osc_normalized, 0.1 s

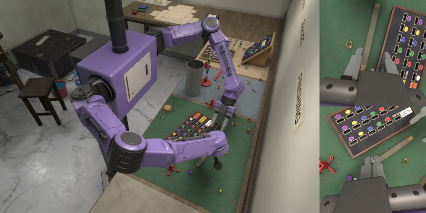R 462 -31 136, -30 47 -83, 58 78 23, 5. L 490 119 121, -5 -52 -85, -99 15 -4, 43. Base. Camera 563 -606 930, -34 62 -70, 88 47 -1

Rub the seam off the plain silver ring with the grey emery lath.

[-0.026, 0.013, 0.101, 0.125, 0.083, -0.136, 1.00, -0.063, -0.053, 0.152, -0.222, 0.025, 0.033, 0.09, 0.000, 0.000, 0.000]
